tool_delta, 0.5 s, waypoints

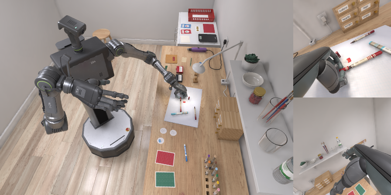R -154 565 513, 67 56 49, 63 -9 -77, 114, tips 18 -13 147, 25 124 148, 5 125 149, -15 125 145, -33 123 122. L 252 1345 1090, 0 99 -16, -100 1 7, 0, tips 21 -42 127, 22 -65 130, 8 -54 74, -12 -51 67, -26 -49 60. Camera 2102, -4 77 64, 100 5 0

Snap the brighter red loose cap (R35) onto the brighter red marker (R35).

R500500500500500500500 L555486414503434515500t501495498i501505497m500500500r500500500l501500500
